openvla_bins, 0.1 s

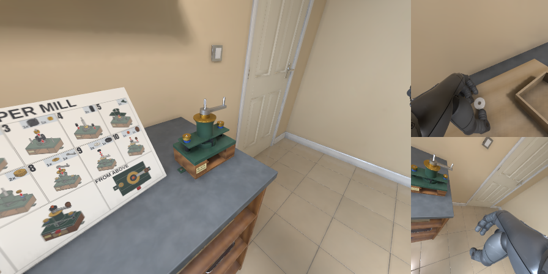R 321 -42 195, 0 86 51, -1 -51 86, 36, tips 15 21 124, 23 72 125, 6 72 126, -10 40 66, -21 39 60. L -821 229 287, 26 69 67, 65 39 -65, 22, tips 17 -21 107, 17 -72 108, 6 -43 75, -10 -40 66, -21 -39 59. Base. Head 0 17. Camera 368, 0 -86 -52

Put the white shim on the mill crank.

128 128 128 128 128 128 94 128 128 128 128 128 128 128 128 128 128 128 128 128 128 128 127 130 129 128 128 128 58 128 128 128 128 128 128 128 128 128 128 128 128 128 128 128 128 128 128 128 128
